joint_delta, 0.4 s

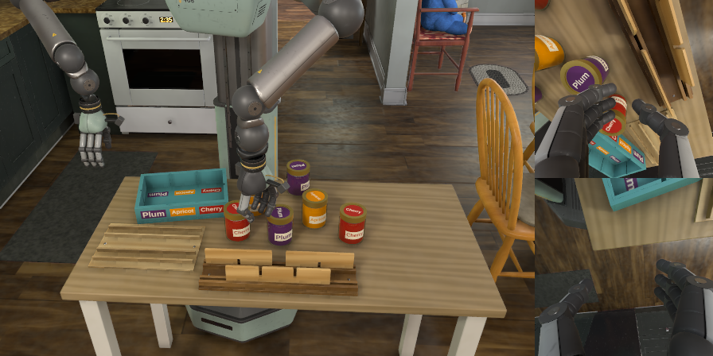R joints 79 54 -113 116 -63 -20 133, 396 -267 937, 1 0 -100, 97 25 1, 91, tips 0 -55 145, 23 54 146, 0 53 147, -23 54 147. L joints 89 41 -122 87 -60 5 -61, 520 297 942, -8 -2 -100, 95 -30 -7, 23, tips 0 21 145, 23 -19 146, 0 -20 146, -23 -19 146. Torso joints 913. Base. Camera 1441 691 1703, -78 -31 -55, -36 93 -2

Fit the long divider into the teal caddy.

R500501500500500500500501t500500500i500500500m500500500r500500500 L455420515198462625561501i500499500m500499500r500499500 B500500500
